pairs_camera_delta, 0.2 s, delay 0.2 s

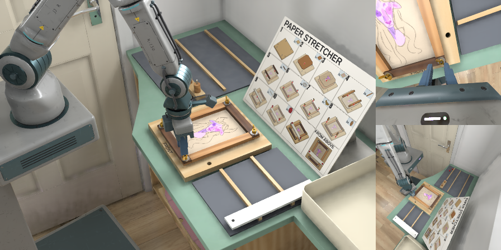R -14 60 1464, 7 76 64, 24 61 -75, 26. Base. Camera 1065, -7 -76 -64

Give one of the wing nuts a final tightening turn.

position x=+4 y=+3 z=-4 rotation rx=-2.4 ry=-27.5 rz=-22.7 | base forward=+0 left=+0 turn_left=+0.0
